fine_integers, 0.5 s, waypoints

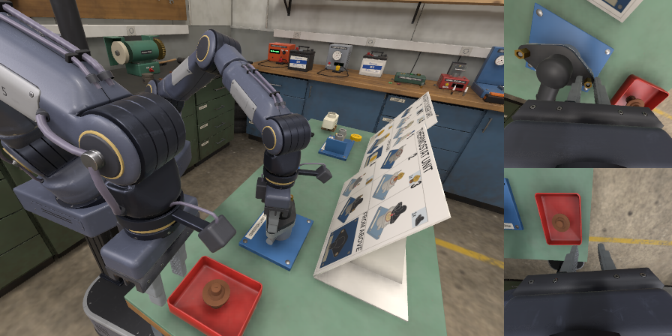R 478 -336 171, 0 0 -100, 0 -100 0, 36. L 565 -88 92, 0 0 -100, 24 -97 0, 21. Camera 642 -484 493, -28 80 -54, 93 36 6
47763,-33614,17094,-31416,-3,-3,3593,56523,-8821,9196,-31167,-3739,33,2114

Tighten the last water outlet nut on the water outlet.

47763,-33602,17099,-31420,-3,-5,3594,56528,-8785,9195,-24712,-19370,27,2114
